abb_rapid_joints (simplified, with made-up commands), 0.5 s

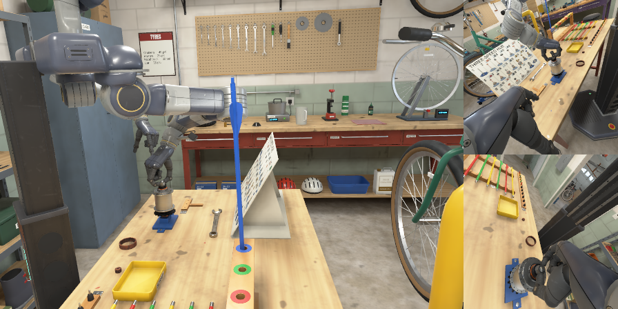R joints 6 81 -107 93 116 -84 -109, 252 -9 1002, 0 -1 -100, -98 -20 0, 5, tips 16 33 106, 18 62 107, 7 44 71, -10 40 63, -21 39 57. L joints 81 99 -115 100 140 -64 -76, 327 290 1057, -25 -6 -97, -24 97 0, 71, tips 15 12 123, 15 -104 124, 6 -44 74, -10 -40 66, -21 -39 60. Torso joints 712. Base. Camera -221 -1005 1393, 60 76 -26, 78 -63 -3
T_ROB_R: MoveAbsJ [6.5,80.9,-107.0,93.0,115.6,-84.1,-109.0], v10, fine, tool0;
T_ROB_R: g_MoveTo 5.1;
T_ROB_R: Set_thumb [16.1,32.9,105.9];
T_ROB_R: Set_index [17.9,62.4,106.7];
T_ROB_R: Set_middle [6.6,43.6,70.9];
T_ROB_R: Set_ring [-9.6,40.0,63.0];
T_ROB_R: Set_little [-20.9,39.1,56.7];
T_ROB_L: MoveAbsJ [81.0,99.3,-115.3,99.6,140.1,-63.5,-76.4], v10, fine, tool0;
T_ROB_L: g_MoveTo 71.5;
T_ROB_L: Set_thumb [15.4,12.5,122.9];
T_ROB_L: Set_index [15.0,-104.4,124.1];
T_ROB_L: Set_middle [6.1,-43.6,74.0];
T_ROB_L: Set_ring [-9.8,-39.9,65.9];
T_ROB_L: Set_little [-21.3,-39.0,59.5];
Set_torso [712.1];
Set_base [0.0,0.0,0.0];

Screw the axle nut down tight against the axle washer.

T_ROB_R: MoveAbsJ [30.0,81.2,-112.0,110.3,107.8,-51.5,-64.3], v200, fine, tool0;
T_ROB_R: g_MoveTo 0.0;
T_ROB_R: Set_thumb [18.6,41.9,101.6];
T_ROB_R: Set_index [19.2,54.9,103.4];
T_ROB_R: Set_middle [6.6,43.7,66.0];
T_ROB_R: Set_ring [-9.6,40.0,59.4];
T_ROB_R: Set_little [-20.7,39.9,53.2];
T_ROB_L: MoveAbsJ [81.2,99.4,-115.3,99.7,140.1,-63.6,-76.5], v10, fine, tool0;
T_ROB_L: g_MoveTo 71.0;
T_ROB_L: Set_thumb [15.2,12.4,122.9];
T_ROB_L: Set_index [15.0,-105.9,123.9];
T_ROB_L: Set_middle [6.2,-43.6,74.1];
T_ROB_L: Set_little [-21.1,-39.0,59.5];
Set_base [0.0,-0.1,0.0];
